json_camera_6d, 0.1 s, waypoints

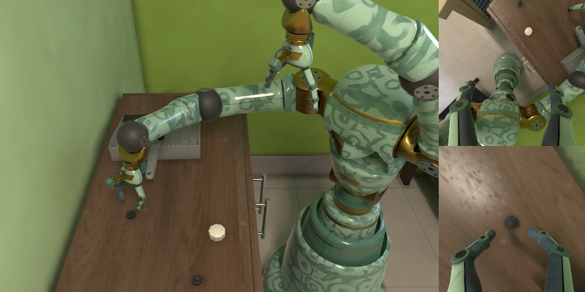R -208 130 896, -14 87 47, -82 -37 44, 38, tips 0 -25 96, 0 24 96. L 121 -88 652, 1 76 65, -71 -46 54, 83, tips 0 50 96, 0 -49 97. Camera 725, -1 -76 -65
{"right": {"position": [-0.208, 0.130, 0.896], "rotation": [-0.555, 0.325, -0.766, -0.820, -0.369, 0.438], "gripper": 0.038, "thumb": [0.000, -0.025, 0.096], "index": [0.000, 0.024, 0.096]}, "left": {"position": [0.121, -0.088, 0.652], "rotation": [-0.706, 0.468, -0.531, -0.708, -0.456, 0.539], "gripper": 0.083, "thumb": [0.000, 0.050, 0.096], "index": [0.000, -0.049, 0.097]}}

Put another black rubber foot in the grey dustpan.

{"right": {"position": [-0.208, 0.133, 0.898], "rotation": [-0.543, 0.325, -0.774, -0.828, -0.364, 0.428], "gripper": 0.039, "thumb": [0.000, -0.026, 0.096], "index": [0.000, 0.024, 0.096]}, "left": {"position": [0.121, -0.088, 0.652], "rotation": [-0.706, 0.467, -0.532, -0.708, -0.457, 0.539], "gripper": 0.083, "thumb": [0.000, 0.050, 0.096], "index": [0.000, -0.049, 0.097]}}
